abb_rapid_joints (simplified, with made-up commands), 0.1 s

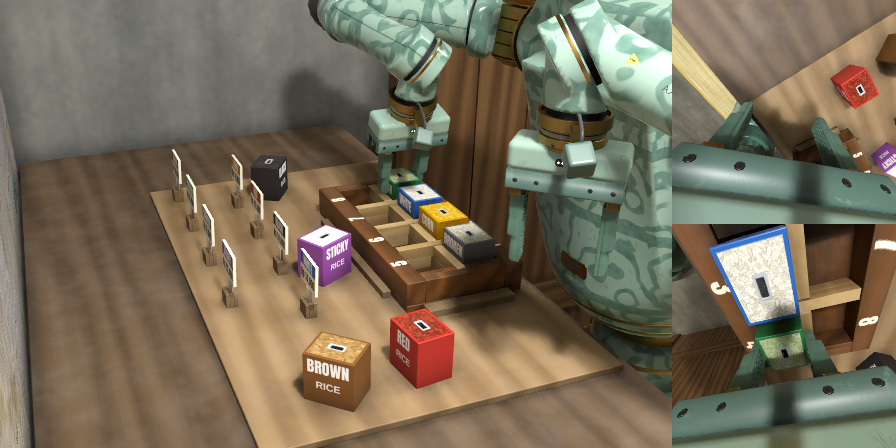R joints 114 40 -99 139 -127 122 -33, 357 -202 68, -1 -26 -97, 100 -1 0, 45. L joints 107 64 -71 133 153 -131 -17, 393 245 160, 1 0 -100, 70 -71 0, 74. Torso joints 210. Base. Camera 865 855 541, -32 -85 -42, -93 36 -1
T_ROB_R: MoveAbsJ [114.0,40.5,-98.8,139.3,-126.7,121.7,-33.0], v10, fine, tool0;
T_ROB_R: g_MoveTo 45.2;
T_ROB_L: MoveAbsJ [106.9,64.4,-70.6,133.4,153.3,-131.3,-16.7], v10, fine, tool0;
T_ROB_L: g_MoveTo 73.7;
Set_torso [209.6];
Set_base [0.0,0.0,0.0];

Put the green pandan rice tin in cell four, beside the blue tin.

T_ROB_R: MoveAbsJ [114.0,40.6,-98.7,139.3,-126.6,121.7,-33.1], v10, fine, tool0;
T_ROB_R: g_MoveTo 55.3;
T_ROB_L: MoveAbsJ [105.7,62.4,-70.8,130.8,151.5,-131.4,-17.5], v150, fine, tool0;
Set_base [0.1,0.0,0.0];
